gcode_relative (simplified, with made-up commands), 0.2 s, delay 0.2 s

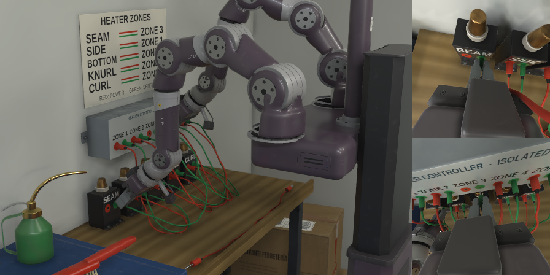R 540 -53 239, 70 3 -72, 5 -100 0, 10. L 549 162 72, 70 2 -71, 2 -100 -1, 9. Base. Camera -485 1351 680, 52 -82 -26, -85 -53 -1

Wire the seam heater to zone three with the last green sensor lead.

T1 G91 G1 X0.0 Y0.0 Z0.0 A0.0 B0.0 C0.0 S0.1
T2 G91 G1 X0.5 Y0.1 Z0.3 A0.0 B0.0 C0.0 S0.1
